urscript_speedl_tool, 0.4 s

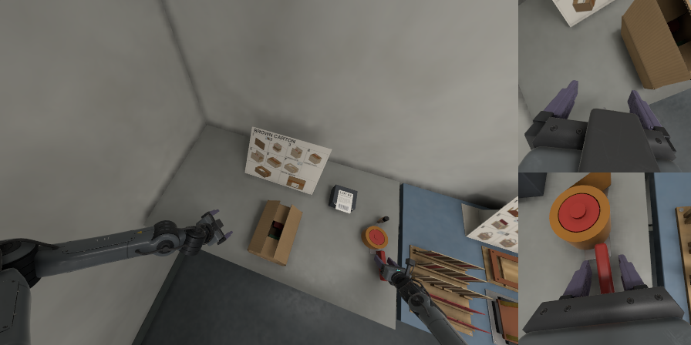R 597 996 33, 11 80 59, 98 0 -18, 50. L -153 784 164, 25 87 43, 56 23 -79, 94. Base. Head 0 63. Camera 1034, 0 89 45, 100 0 0

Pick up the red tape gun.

speedl(in_tool([0.001, 0.000, 0.047, 0.00, 0.00, 0.00]), a=5) # right
rq_move(119) # right
speedl(in_tool([0.000, 0.000, 0.000, 0.00, 0.00, 0.00]), a=5) # left
rq_move(0) # left
set_base([0.000, 0.000, 0.000])
set_head([0.00, 0.00])
